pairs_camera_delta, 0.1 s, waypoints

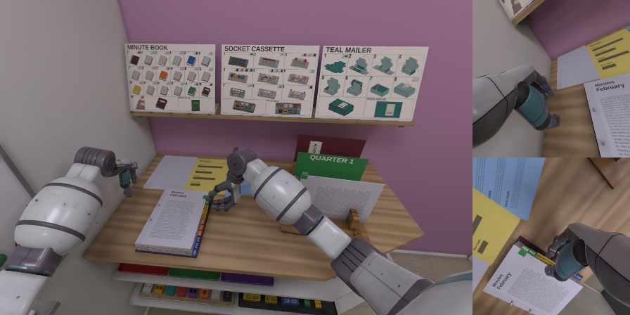R -97 179 872, -83 43 35, 55 71 43, 16, tips 21 40 153, 34 77 154, 9 77 154. L -430 117 860, -1 80 61, 25 59 -77, 52, tips 21 -22 153, 30 -94 154, 6 -94 154. Base. Head -26 34. Camera 735, 0 -83 -56

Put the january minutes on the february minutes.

R: position x=+40 y=-24 z=-14 rotation rx=+4.5 ry=-4.5 rz=-10.3 grip=-1 thumb thumb_x=+0 thumb_y=-1 thumb_z=+0 index index_x=+0 index_y=-2 index_z=+0 middle middle_x=+0 middle_y=-2 middle_z=+0 | L: position x=+1 y=+1 z=+0 rotation rx=-0.1 ry=+0.1 rz=+0.1 grip=+1 thumb thumb_x=+0 thumb_y=+0 thumb_z=+0 index index_x=+0 index_y=+0 index_z=+0 middle middle_x=+0 middle_y=+1 middle_z=+0 | base forward=+0 left=+0 turn_left=+0.0 | head pan=+0.9 tilt=+0.4
